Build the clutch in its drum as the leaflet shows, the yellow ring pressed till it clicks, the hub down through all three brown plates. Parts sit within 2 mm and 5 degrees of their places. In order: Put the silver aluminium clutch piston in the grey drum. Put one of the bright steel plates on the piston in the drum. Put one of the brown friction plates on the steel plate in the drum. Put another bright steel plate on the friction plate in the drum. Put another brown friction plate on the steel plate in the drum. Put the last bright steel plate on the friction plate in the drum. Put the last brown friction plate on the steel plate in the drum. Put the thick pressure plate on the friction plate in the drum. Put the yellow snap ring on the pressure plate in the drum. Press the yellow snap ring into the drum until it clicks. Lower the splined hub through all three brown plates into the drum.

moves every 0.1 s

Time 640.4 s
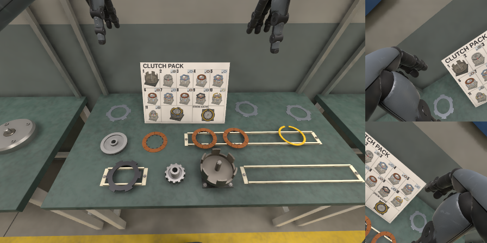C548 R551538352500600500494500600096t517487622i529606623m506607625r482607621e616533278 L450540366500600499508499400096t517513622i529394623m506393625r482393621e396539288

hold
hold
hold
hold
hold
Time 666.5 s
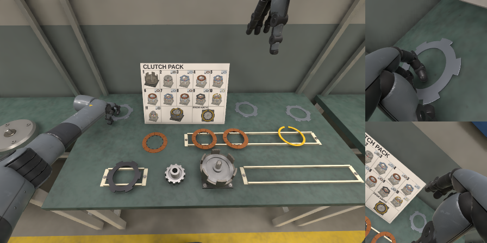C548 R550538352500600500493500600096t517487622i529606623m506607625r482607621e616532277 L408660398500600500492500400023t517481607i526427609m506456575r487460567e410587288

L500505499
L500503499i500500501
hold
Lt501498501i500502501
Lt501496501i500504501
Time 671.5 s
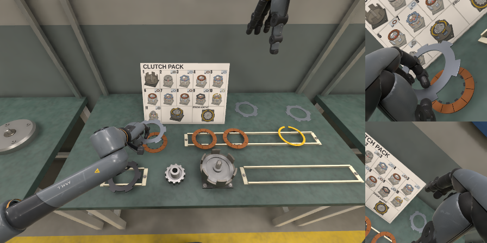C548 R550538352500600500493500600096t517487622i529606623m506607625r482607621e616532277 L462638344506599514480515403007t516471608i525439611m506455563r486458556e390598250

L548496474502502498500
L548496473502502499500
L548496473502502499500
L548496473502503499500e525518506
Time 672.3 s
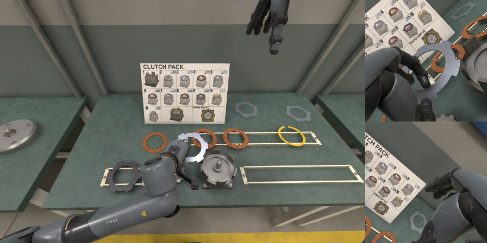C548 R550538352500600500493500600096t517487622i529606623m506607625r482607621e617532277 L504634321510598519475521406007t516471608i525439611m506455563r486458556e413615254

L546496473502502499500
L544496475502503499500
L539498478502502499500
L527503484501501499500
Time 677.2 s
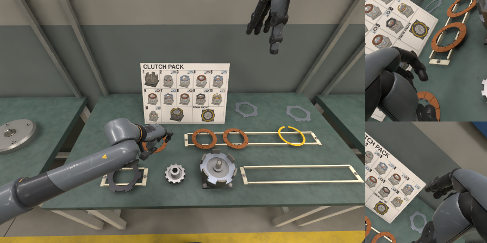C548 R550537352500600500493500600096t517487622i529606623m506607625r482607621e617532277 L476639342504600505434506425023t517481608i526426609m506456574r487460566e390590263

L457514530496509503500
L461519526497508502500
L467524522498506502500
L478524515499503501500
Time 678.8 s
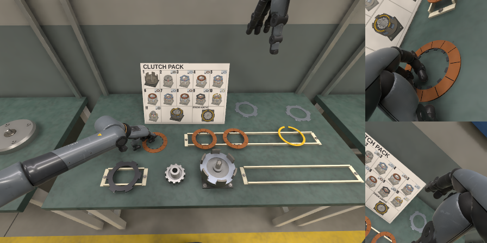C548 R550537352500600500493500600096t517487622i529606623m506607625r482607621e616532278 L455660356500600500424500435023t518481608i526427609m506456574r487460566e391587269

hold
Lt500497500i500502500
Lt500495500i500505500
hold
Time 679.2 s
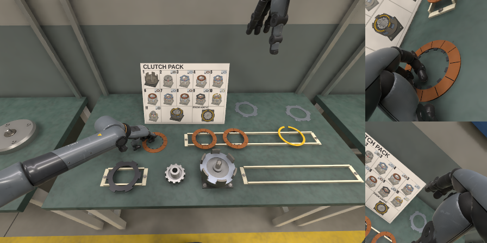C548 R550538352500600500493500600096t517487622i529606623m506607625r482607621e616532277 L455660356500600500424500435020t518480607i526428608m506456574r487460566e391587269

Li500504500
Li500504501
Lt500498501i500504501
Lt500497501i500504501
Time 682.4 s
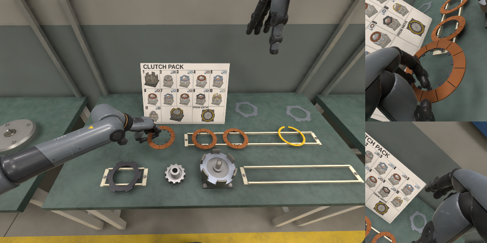C548 R550538352500600500493500600096t517487622i529606623m506607625r482607621e617532277 L468639349508600501421507439008t515471608i525440610m506455564r487458557e387581267

L545488476500505494500
L546493475500505493500t508478488r500499500
L546495476500504493500
L547495476500504493500
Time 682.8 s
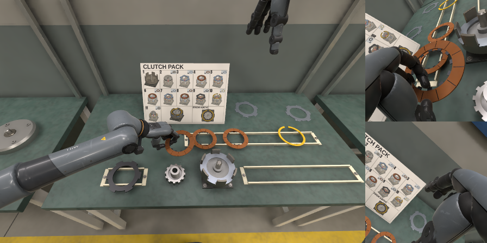C548 R550538352500600500493500600096t517487622i529606623m506607625r482607621e617532277 L489635339518598500418515444008t516472609i525439610m506455564r486457557e390586268

L546495475500504493500
L546495474500505493500
L546494476501505494500
L545495476501504494500
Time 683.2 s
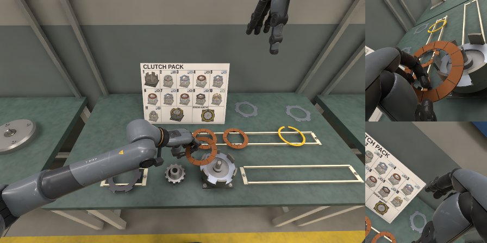C548 R550538352500600500493500600096t517487622i529606623m506607625r482607621e617532277 L509633328526596499416523450008t517472609i525439610m506455564r486457557e398595270

L541495478500504494500
L535497481500503494500
L525503487500502496500
L514509492500501498500
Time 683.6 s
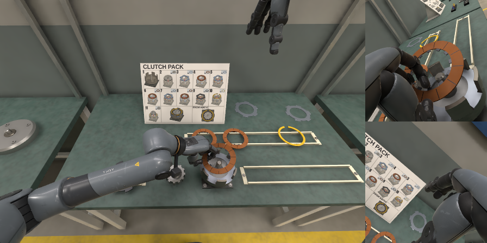C548 R550538352500600500493500600096t517487622i529606623m506607625r482607621e616532277 L522633321532595498416528453008t517472609i525439610m506455564r486457557e406602270

L505506497
L501502499
hold
hold
L500500500500504500500
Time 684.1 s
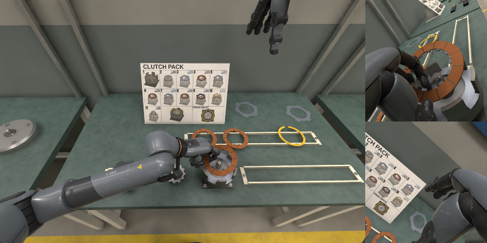C548 R550538352500600500493500600096t517487622i529606623m506607625r482607621e617532277 L523635320533594498416528453008t517472609i525439610m506455564r486457557e407604270

L501500501500508500500
L500502502500507500500
L500505502500505500500
L499508501500503500500
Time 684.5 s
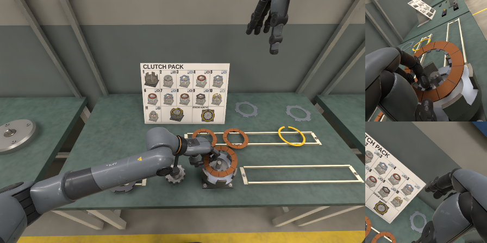C548 R550538352500600500493500600096t517487622i529606623m506607625r482607621e616532277 L524636321533594495412528462008t517472609i525439610m506455564r486457557e407600274

L499511500
L498513500
L498513500
L498512500
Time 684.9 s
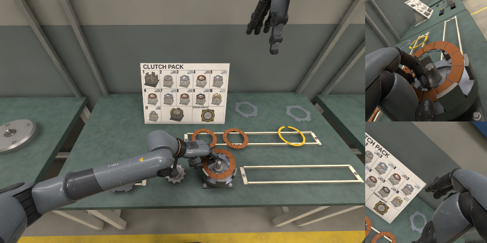C548 R550538352500600500493500600096t517487622i529606623m506607625r482607621e616532277 L523641321532594495412528463008t517472609i525439610m506455564r486457557e407600274

L499510500
hold
L499502500t505482491i499516490
Lt502494497i500506497
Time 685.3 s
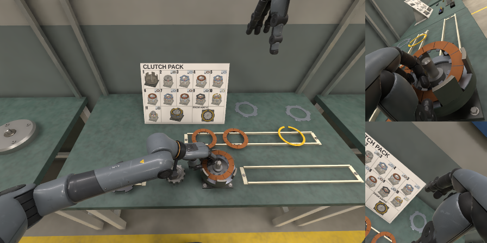C548 R550538352500600500493500600096t517487622i529606623m506607625r482607621e616532277 L523644321533594495412529463008t517472609i525439610m506455564r486457557e407601273

Lt500501500i500499500
Lt500502500
Lt500503501i500498500
Lt500503500i500497500
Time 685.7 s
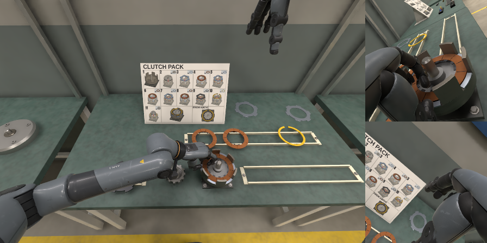C548 R550538352500600500493500600096t517487622i529606623m506607625r482607621e617532277 L523644321533594495412528463010t517473609i525438610m506455564r486457557e407601273

Lt500503500i500496500
hold
Lt500501500
Li500499500
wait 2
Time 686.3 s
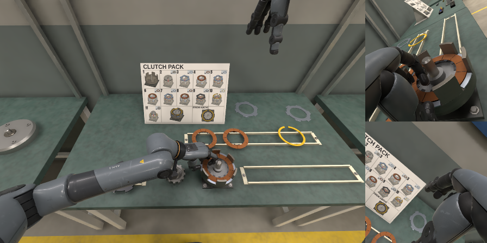C548 R550538352500600500493500600096t517487622i529606623m506607625r482607621e617532277 L522644321533594495412529463015t517476609i526434610m506455564r486457557e407601273

R501489500 L499489499
R503480499500499500500 L496477500
R511490497500494500500 L487469502500499501500t500499500i500499500m500501503r500501503e486483505
R521508495500489500500 L477467503499498502500i500499499m500501507r500501505
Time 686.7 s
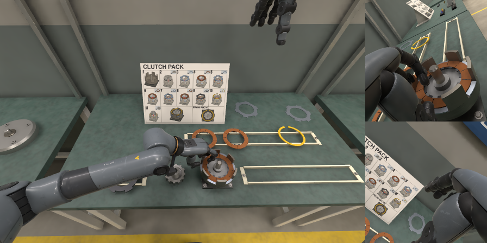C548 R553533351500600500490500599096t517487622i529606623m506607625r482607621e617531276 L520636321532595495412528462015t517476609i526434610m506455564r486457557e404597274

R530526492500486500500 L466470506499496503500t500498499m500502507r500501505
R533537491500485500500 L457476508500494503500i500500499m500501507r500501505
R533542491500484500500 L452479508500494504500m500500505r500501505
R532542492500484500500 L450480508499494504500r500501504
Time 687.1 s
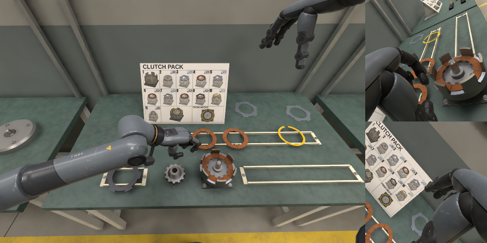C548 R566547348500600500468500595096t517487622i529606623m506607625r482607621e622526254 L502625325528596497414524455012t517474608i526434609m506457573r487459564e391586269

R532541492499485500500 L449480509499494504500
R533541493499485500500 L450481510499494504500
R534542494500484500500 L451481511499494504500r500500501
R534541493500484500500 L452480510499494504500
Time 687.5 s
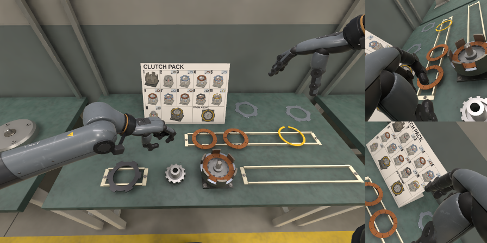C548 R581565345500600500447500585096t517487622i529606623m506607625r482607621e620519240 L481616329523597499417519447012t517474608i526434609m506456574r487459566e380571260

R530537493500486500500 L452480509499494504500
R525531494500488500500 L450480507499493504500
R518523495500491500500 L450480506499493504500
R512516497500494500500 L449480504499494504500
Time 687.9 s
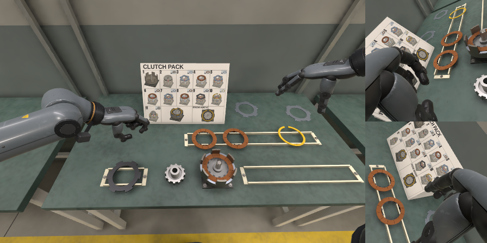C548 R591579342499600500432499574096t517487622i529606623m506607625r482607621e620519239 L459607332518598500422514439012t517474608i526434609m506456574r487459567e374555249

R507508499500497499500 L450480502499494505500
L450480501499494505500
R500500499 L450480499499494504500
L450480497499494504500
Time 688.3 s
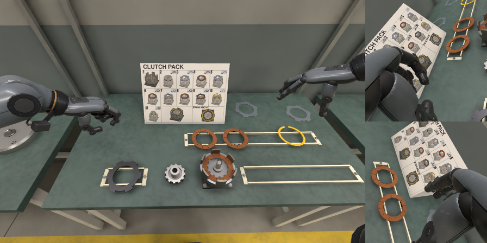C548 R593581342500600500430500572096t517487622i529606623m506607625r482607621e620519239 L437598332512599501427509432012t517474608i526434609m506456574r487459567e374537238

L450480495499493504500
L450480494499493504500
L450480494499494504500
L451480494499494504500e512479484
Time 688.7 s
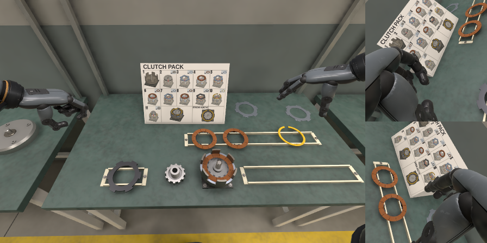C548 R593581342500600500430500572096t517487622i529606623m506607625r482607621e620519239 L415590330506600501434505425012t517474608i526434609m506456574r487459567e381519229

L453481494499494504500
L456483494499494504500
L465487495499496503500
L477491497499497502500
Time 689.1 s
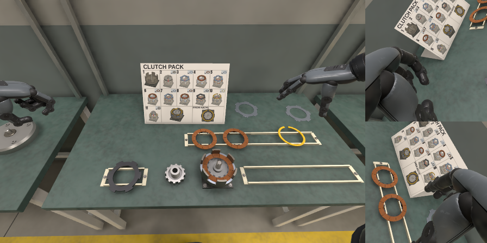C548 R593581342500600500430500572096t517487622i529606623m506607625r482607621e620519239 L397582327501600501440501420012t517474608i526434609m506456574r487459567e385514224

L488496499
hold
hold
L500500500
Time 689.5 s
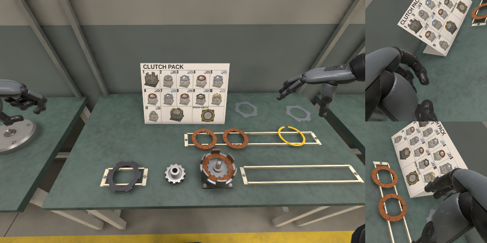C548 R593581342500600500430500572096t517487622i529606623m506607625r482607621e620519239 L394581327500600500441500419012t517474608i526434609m506456574r487459567e385514223

hold
B500500497
B500500491
B500500483
B500500475
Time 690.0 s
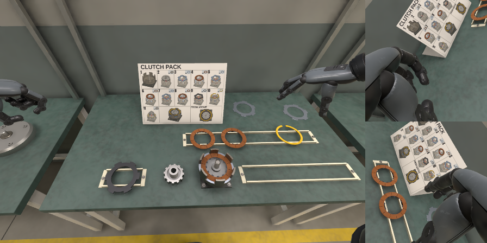C548 R593581342500600500430500572096t517487622i529606623m506607625r482607621e621519239 L394581327500600500441500419012t517474608i526434609m506456574r487459567e385514223

R502500500 L502499500 B500500468
B500500462
B500500457
L500500501 B500500452
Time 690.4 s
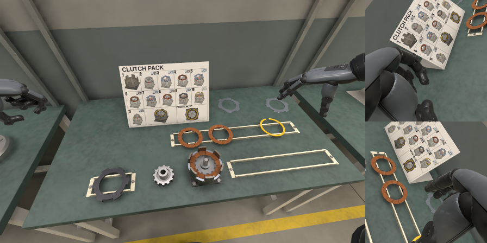C548 R593581342500600500430500572096t517487622i529606623m506607625r482607621e620519239 L394581327500600500441500419012t517474608i526434609m506456574r487459567e385513223

R500500499 B500500447
B500500441
L501500500 B500500436
B500500431
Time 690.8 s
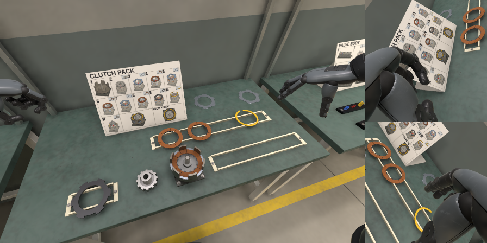C548 R594581341500600500430500572096t517487622i529606623m506607625r482607621e620519239 L394581327500600500441500419012t517474608i526434609m506456574r487459567e385514224

B500500428
R501500499 B500500423
B500500421
B500500419
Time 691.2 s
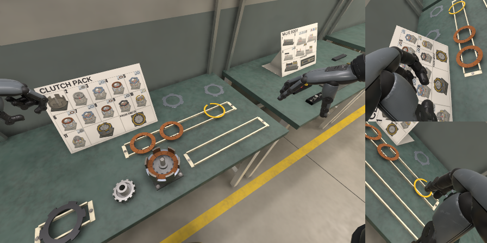C548 R594581341500600500430500572096t517487622i529606623m506607625r482607621e620519239 L394581327500600500441500419012t517474608i526434609m506456574r487459567e385514224

B500500416
B500500415
B500500414
B500500414
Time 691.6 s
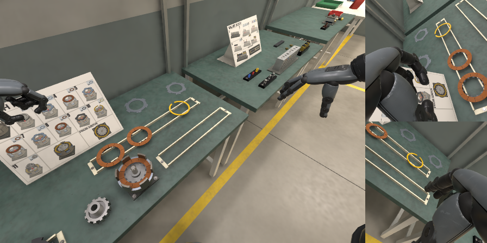C548 R594581341500600500430500572096t517487622i529606623m506607625r482607621e620519239 L394581327500600500441500419012t517474608i526434609m506456574r487459567e385514224

B500500413
B500500415
B500500417
B500500419
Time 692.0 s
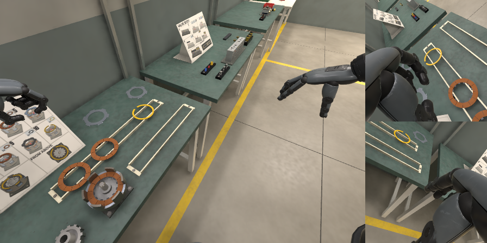C548 R594581341500600500430500572096t517487622i529606623m506607625r482607621e620519239 L394581327500600500441500419012t517474608i526434609m506456574r487459567e385514224

B500500421
B500500424
B500500428
B500500431
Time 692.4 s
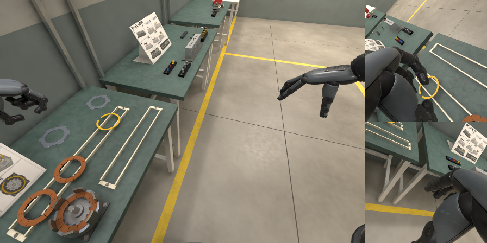C548 R594581341500600500430500572096t517487622i529606623m506607625r482607621e620519239 L394581327500600500441500419012t517474608i526434609m506456574r487459567e385514224

B500500436
B500500442
B500500447
R499499500 B500500452
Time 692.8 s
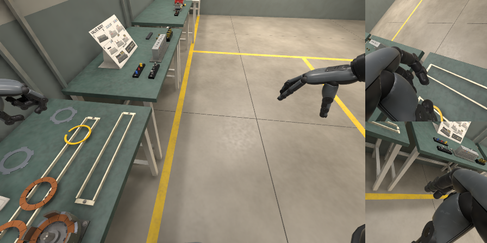C548 R594581341500600500430500572096t517487622i529606623m506607625r482607621e620519239 L394581327500600500441500419012t517474608i526434609m506456574r487459567e385514224

B500500459
R499500501 L499500499 B500500464
B500500471
B500500478
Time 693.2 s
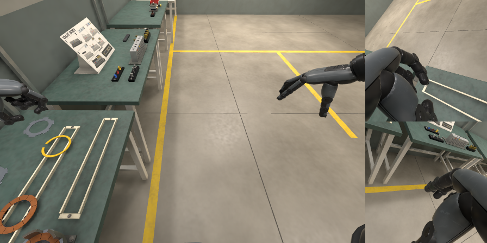C548 R593581342500600500430500572096t517487622i529606623m506607625r482607621e620519239 L394581327500600500441500419012t517474608i526434609m506456574r487459567e385514224

B500500484
R499499500 L499500499 B500500491
B502500497
R499500500 B510500501
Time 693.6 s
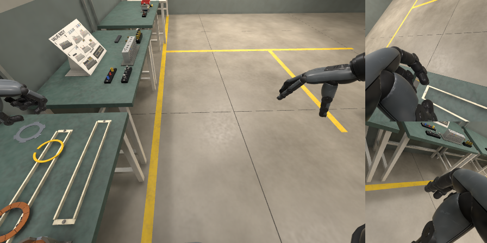C548 R593581342500600500431500572096t517487622i529606623m506607625r482607621e620519240 L394581327500600500441500419012t517474608i526434609m506456574r487459567e385514224

B523500501
B536500500
B547500500
B555500500
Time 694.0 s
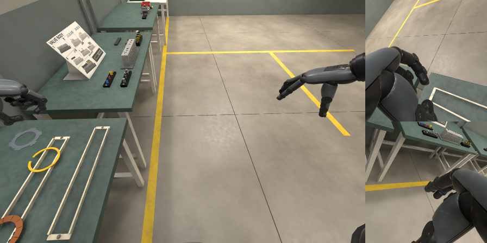C548 R593581342500600501431500572096t517487622i529606623m506607625r482607621e620519240 L394581327500600501441500419012t517474608i526434609m506456574r487459567e385514224

B560500500
B563500500
B561500500
B557500500
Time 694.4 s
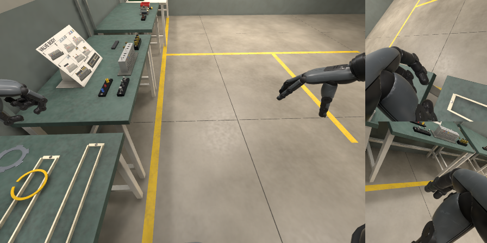C548 R593581342500600500430500572096t517487622i529606623m506607625r482607621e620519239 L394581327500600500441500419012t517474608i526434609m506456574r487459567e385514223

B550500500
B540500500
B528500500
B514500500
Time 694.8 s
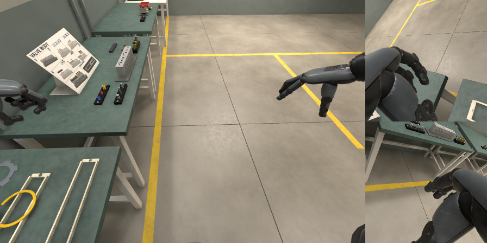C548 R593582341500600500430501572096t517487622i529606623m506607625r482607621e620519238 L394582327500600499441499419012t517474608i526434609m506456574r487459567e385513222

B504500502
B500500506
B499500514
B499500522
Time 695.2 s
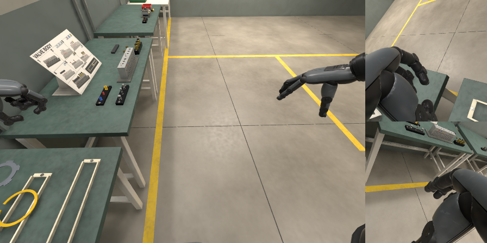C548 R593581342500600500431500572096t517487622i529606623m506607625r482607621e620519240 L394581327500600500441500419012t517474608i526434609m506456574r487459567e385514224

R498501503 L498501502 B500500528
R498500502 B500500534
R499499500500499500500 B500500540
B500500546
